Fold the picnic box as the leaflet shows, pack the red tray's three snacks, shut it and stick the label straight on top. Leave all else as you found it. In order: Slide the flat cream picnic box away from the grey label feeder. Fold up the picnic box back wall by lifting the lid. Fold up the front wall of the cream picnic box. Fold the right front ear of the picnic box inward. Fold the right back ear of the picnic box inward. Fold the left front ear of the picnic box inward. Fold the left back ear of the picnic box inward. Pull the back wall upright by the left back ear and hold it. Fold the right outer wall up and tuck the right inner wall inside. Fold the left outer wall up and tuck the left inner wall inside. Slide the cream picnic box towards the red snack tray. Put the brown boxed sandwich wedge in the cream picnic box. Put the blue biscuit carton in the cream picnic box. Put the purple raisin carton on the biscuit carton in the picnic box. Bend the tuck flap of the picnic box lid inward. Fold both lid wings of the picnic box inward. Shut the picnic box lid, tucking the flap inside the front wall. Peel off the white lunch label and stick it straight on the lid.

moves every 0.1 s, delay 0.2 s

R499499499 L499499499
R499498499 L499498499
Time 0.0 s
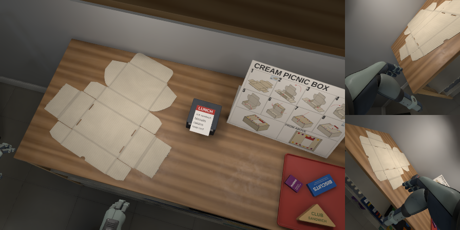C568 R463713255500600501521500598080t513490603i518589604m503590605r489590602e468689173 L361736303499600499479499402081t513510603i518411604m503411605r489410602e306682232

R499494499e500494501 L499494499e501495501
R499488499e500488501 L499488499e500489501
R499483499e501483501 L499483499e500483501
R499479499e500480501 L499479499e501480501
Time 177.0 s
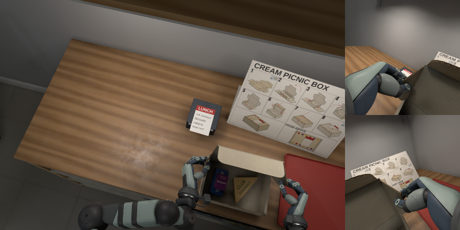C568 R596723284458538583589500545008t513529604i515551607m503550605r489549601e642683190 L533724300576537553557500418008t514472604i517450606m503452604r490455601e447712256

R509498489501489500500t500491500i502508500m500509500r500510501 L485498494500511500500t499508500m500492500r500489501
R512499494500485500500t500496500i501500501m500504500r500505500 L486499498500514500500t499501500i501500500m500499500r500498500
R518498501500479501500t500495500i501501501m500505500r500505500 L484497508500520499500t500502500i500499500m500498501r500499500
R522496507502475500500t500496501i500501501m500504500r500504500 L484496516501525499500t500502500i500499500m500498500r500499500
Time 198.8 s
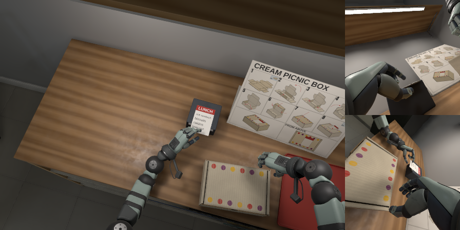C568 R588734297506600495423508563042t513512605i518567606m504567605r489568602e602669214 L531750334582538543484587453015t513480604i512442605m505463563r491466555e464729243

Le517498499
hold
Lt500499500
Lt500496500i500504500
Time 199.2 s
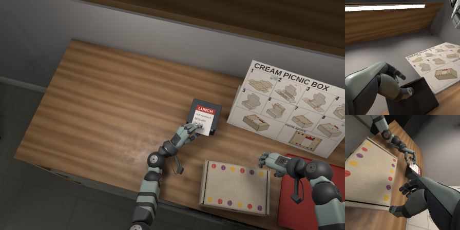C568 R588733296506600495423508563042t513512605i518567606m504567605r489568602e602669214 L532751337582538543485587453015t513480604i512442605m505463563r491466555e479730242

Lt500495500
Li500505500
Lt500496500i501505500
Lt500497500i501505500
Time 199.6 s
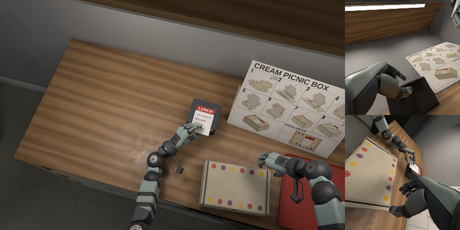C568 R588734297506600495423508563042t513512605i518567606m504567605r489568602e601669214 L532751337582538544485587453009t513476604i513445605m505464563r491466555e479730242

Lt500496500i501505500
Lt499496500i500505500
Lt500496500i500505500
Lt500496500i500505500
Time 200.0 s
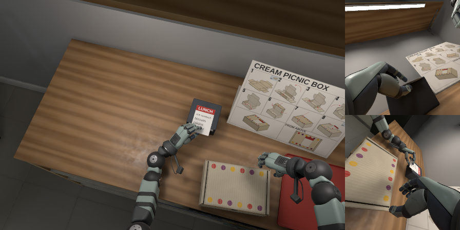C568 R588734297506600495423508563042t513512605i518567606m504567605r489568602e602669214 L532751337582538544485587453003t513473604i514450605m505464563r491466555e478730242

Lt500496500i501505500
Lt500496500i501505499
Lt500498500i500502500
Lt501492497i501509496m500500499
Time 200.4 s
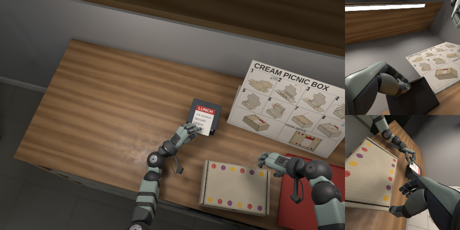C568 R588734297506600495423508563042t513512605i518567606m504567605r489568602e602669214 L532751337582538544485587453000t513469605i514455606m505464563r491466555e478730242

Lt502484493i503516492m500500497r500500498
Lt502480490i504521489
Lt503481491m500500497r500500498
Li504519491m500500497r500500498
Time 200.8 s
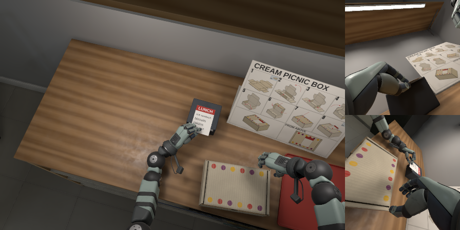C568 R588734297506600495423508563042t513512605i518567606m504567605r489568602e602669214 L532751337582538544485587453000t513466604i514457605m505463561r491466554e478730242

Lr500500498
Lt503482492m500500497r500500498
hold
Li504519490m500500497r500500498
L499494497e492500501
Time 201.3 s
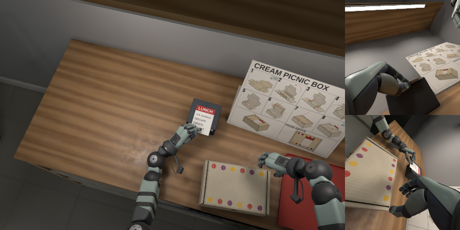C568 R588734297506600495423508563042t513512605i518567606m504567605r489568602e602669214 L532751337582538544485587453000t512466603i514457605m505463557r491465551e479729242

L499488497e482498503
L499479495m500499498r500499498e471491507
L499472492e462482510
L497469487e456474510
